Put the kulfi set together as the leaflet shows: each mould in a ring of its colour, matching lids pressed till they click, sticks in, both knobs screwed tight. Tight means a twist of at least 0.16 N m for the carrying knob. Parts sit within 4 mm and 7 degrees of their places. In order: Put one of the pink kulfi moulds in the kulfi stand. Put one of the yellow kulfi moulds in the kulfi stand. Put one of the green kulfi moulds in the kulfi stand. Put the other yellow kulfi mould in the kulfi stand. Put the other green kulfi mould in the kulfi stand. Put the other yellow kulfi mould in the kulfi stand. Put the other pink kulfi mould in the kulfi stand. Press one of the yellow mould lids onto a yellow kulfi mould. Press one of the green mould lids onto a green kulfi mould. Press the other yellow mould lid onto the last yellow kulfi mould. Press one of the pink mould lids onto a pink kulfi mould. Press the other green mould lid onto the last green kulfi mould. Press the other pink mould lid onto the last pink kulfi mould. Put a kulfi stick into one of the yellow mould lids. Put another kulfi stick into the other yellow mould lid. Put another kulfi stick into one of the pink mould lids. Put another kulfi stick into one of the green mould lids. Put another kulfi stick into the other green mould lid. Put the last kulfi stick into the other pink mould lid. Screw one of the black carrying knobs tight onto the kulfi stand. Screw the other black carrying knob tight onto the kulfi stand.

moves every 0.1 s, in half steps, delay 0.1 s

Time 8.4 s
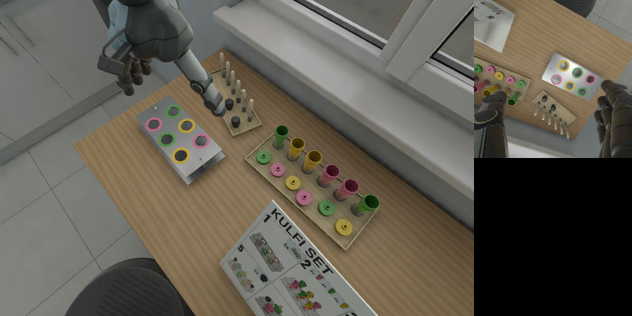C564 R471587331500600500409500542152t500408676i530590678m500590678r470590678e431448248

hold
Ri500503499r500503499
Ri500513494r500513494
Ri500520490r500520490
Ri500528482r500528482
Ri500522485r500522485
Ri500515489r500515489
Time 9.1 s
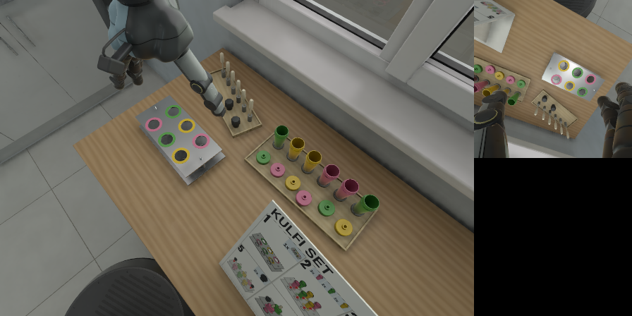C564 R471587331500600500409500542152t500407676i530613666m500590678r470613666e431448247

Ri500508494r500508494
hold
hold
R507500497500502500500t500504500m500497500
R518500496500506500500t500507500m500493500
R541500490500514500500t500510500m500490500
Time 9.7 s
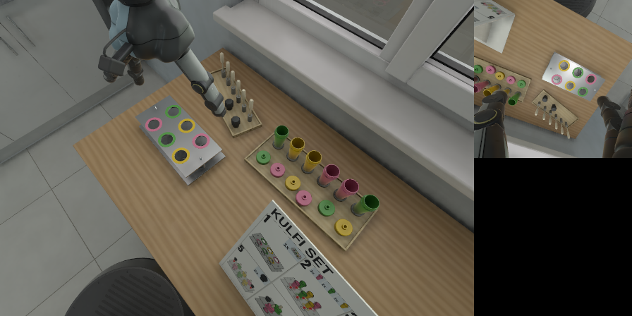C564 R472587331500600500410500543152t500409676i530625657m500588678r470625657e431448247

R569500483500520500500t500511500m500489500
R592500478500528500500t500510499m500490499
R606500472500534500500t500508499m500490499
R614500471500536500500t500506499m500490499
R617500471500536500500t500506500m500489500
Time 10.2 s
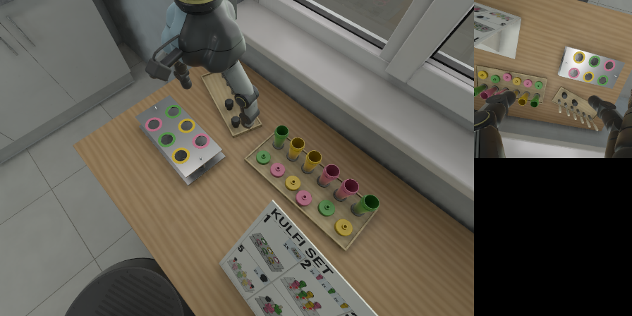C564 R493587326500600500422500563124t500424676i530625657m500571678r470625657e438451247

R617502471500536500500t500507500m500489500
R617504471501538498500t500508500m500488500
R616520472500536497500t500508500m500488500
R617542471500536497500t500509500m500488500
R619570472500536500500t500509500m500488500
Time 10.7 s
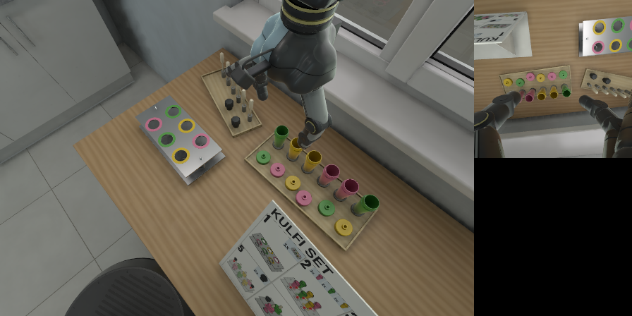C564 R524590318500600500448500585098t500433676i530625657m500555678r470625657e451459249

R619588472501536498500t500509500m500488500
R616600472500536497500t500509500m500488500
R614604471500536497500t500509500m500495500
R611604471501536498500t500509500m500495500
R607602474501534498500t500509500
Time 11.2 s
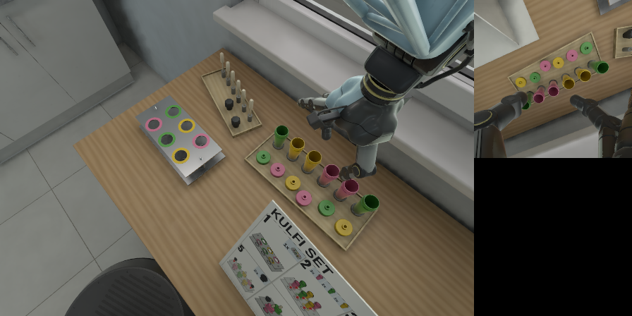C564 R555614311499600499479500598072t500445676i530625657m500540678r470625657e472481254

R592598478501528496500t500511500
R572594485501522496500t500512500
R548578488501514496500t500503499i500499501m500494499r500499501
R523556495501508498500t500510498i500496503m500481496r500496503
R507530500t500502500i500499500m500500501r500499500
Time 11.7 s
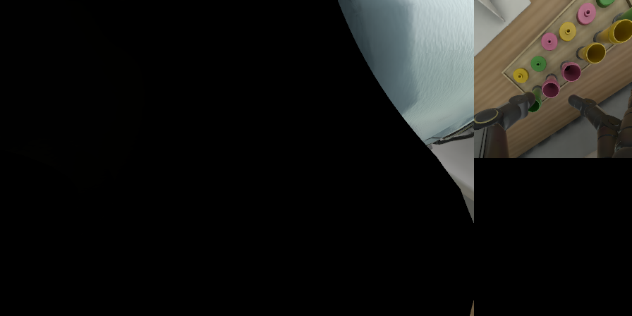C564 R575637305499600499500501600055t500457676i530625657m500535677r470625657e487507258

Rt500504500m500500501
Rt500500501i500503497m500510502r500503497
hold
Ri500501500r500501500
R498510499t500503500m500495500
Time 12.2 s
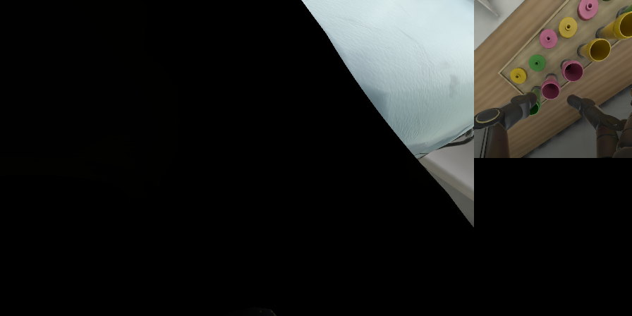C564 R575640306499600500501500600052t500460676i530624657m500535678r470624657e488510258

R497528493500500497500t500505500m500495500
R497542493t500505500
R498544496t500505500m500495500
R500532500t500505500
Rt500505500m500495500
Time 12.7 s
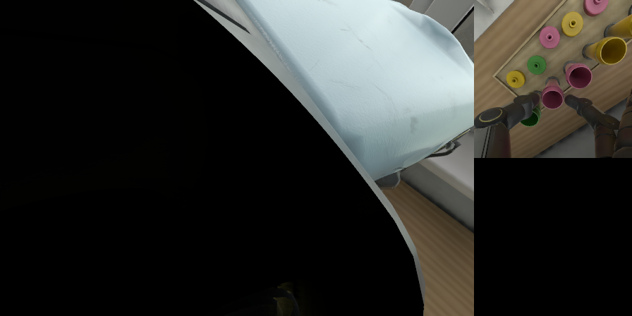C564 R574648305500600500501500600041t500465676i530624657m500530678r470624657e490513258

Rt500505500m500495500
Rt500505500
Rt500503499m500494498
Rt500507498i500496504m500488496r500496504
R498492499t500511496i500492507m500482493r500492507
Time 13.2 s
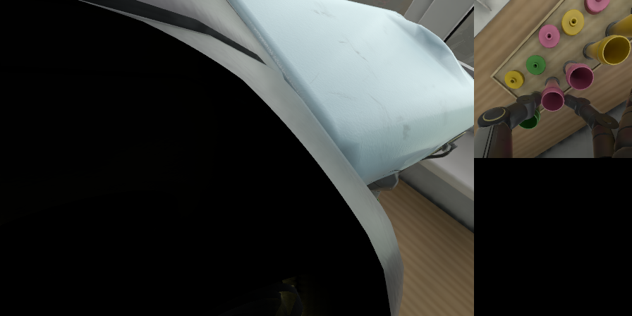C564 R575649305501600500501500600035t500469676i530624657m500527678r470624657e490514259

R498478499i500491507m500483494r500491507
R498452499t500512496i500492506m500482494r500492506
R496424502i500492506r500492506
R483404507i500492505r500492505
R462398515t500511497i500492505r500492505
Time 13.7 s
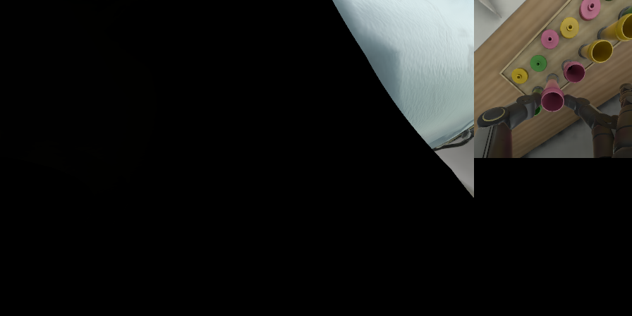C564 R574637305501600500501500600033t500470675i530613667m500526677r470613667e488508257

R438396525i500493504r500493504
R414396534i500492504r500492504
R395406540i500492504r500492504
R387424544
R386452546i500493503r500493503
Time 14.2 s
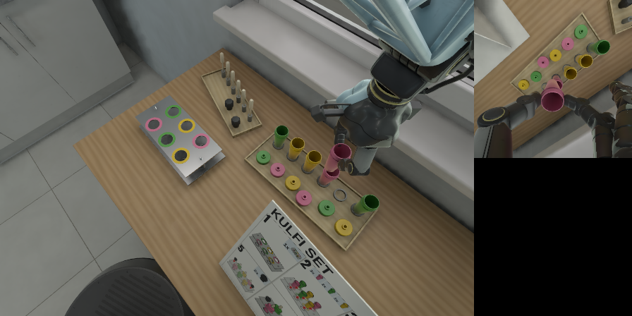C564 R553611313502600500501500600033t500470675i530600674m500526677r470600674e472483257

R386478546
R384494545
R384500545
R386500546
R386500546
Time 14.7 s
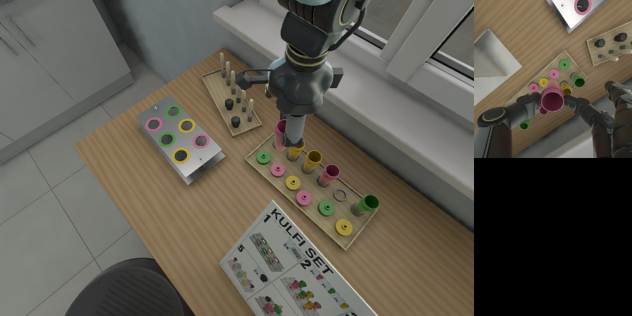C564 R523607325501600500501500600033t500470675i530595676m500526677r470595676e455469262

R387500545
R385500543
R387502545
R387504545
R393518544
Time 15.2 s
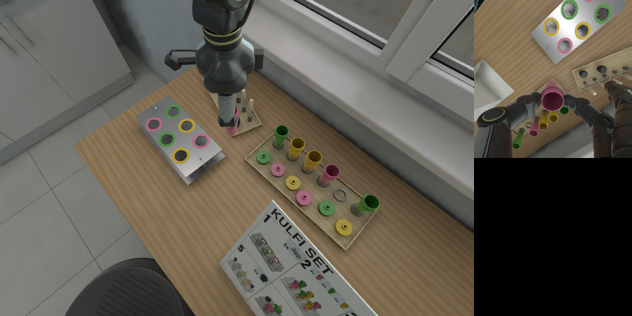C564 R493607336501600500501500600033t500470675i530595676m500526677r470595676e440462267

R400538539
R419564531
R444580524
R467574511
R487554505
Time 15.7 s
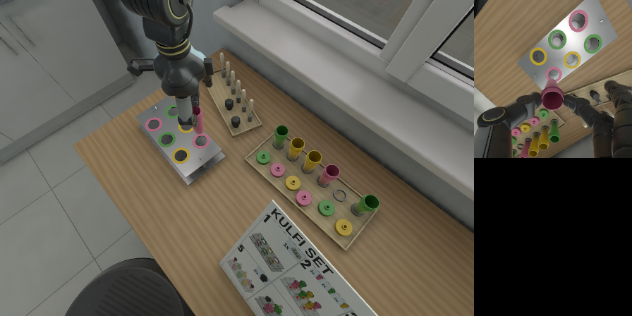C564 R472622345501600499501501600033t500470675i530595676m500526677r470595676e433464277

R497530500
hold
hold
hold
hold
R503516500503500502500
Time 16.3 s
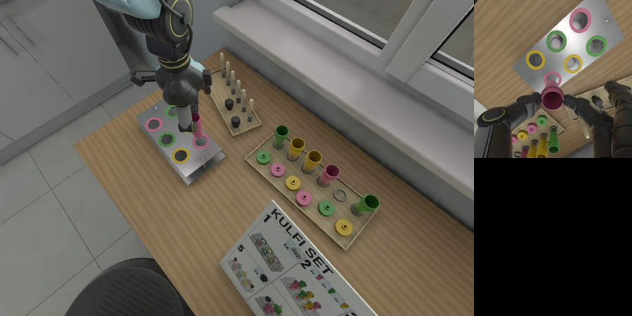C564 R471627345501600500501500600033t500470675i530595676m500526677r470595676e434468281

R504536498506500502500
R504556498
R503566500503498500500
R500566500
R500558500
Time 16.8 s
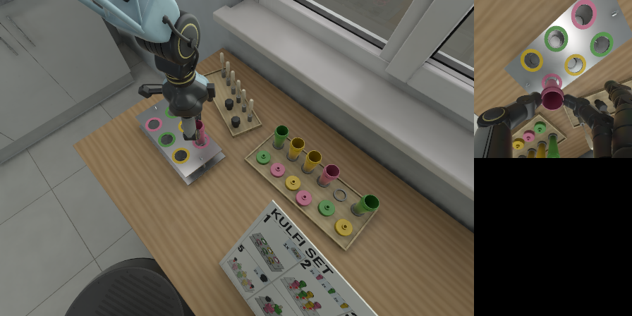C564 R472638345500600502501498600033t500470675i530595676m500526677r470595676e439474284

R500544500
R498530499
R500514500
hold
hold
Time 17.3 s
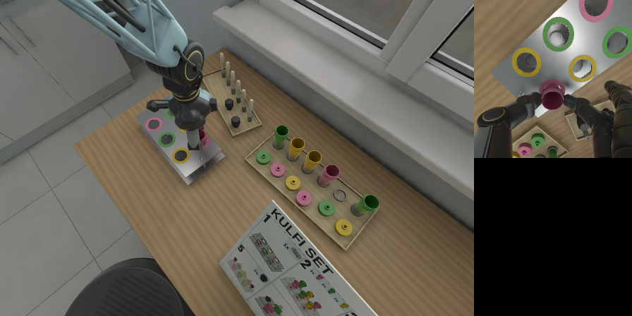C564 R472648345500600503500497600033t500470675i530595676m500526677r470595676e442481289

hold
R500500500t500506499m500491498
R500502500t500499500m500499500
Rm500501500
hold
Rt500499500m500501500
R500498500
R500484500t500495500i500502499m500505500r500502499
R501466498t500491500i500515492m500510500r500515492
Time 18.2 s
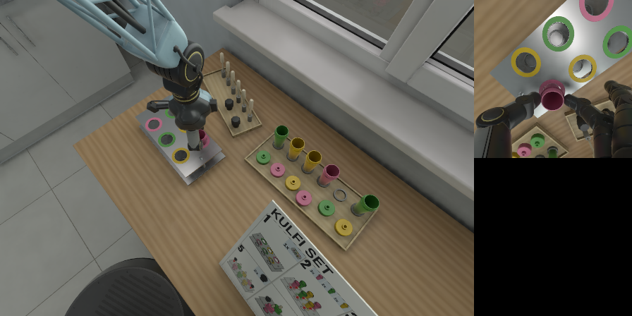C564 R472649345500600503500497600037t500468676i530595676m500528678r470595676e442481289

R507448497t500492500i500520489m500509500r500520489
R518442496t500496500i500517490m500505500r500517490
R544458490i500514490r500514490
R570480484i500512491r500512491
R597496478
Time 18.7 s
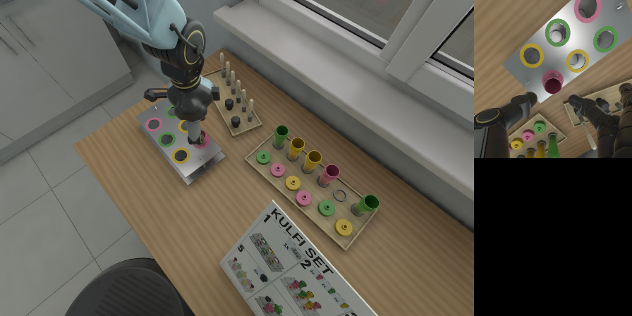C564 R476637344500600503500497600053t500460676i530615665m500537678r470615665e441474282

R615500474i500506495r500506495
R623500472497502500500
R623502470
R621502471
R623500472
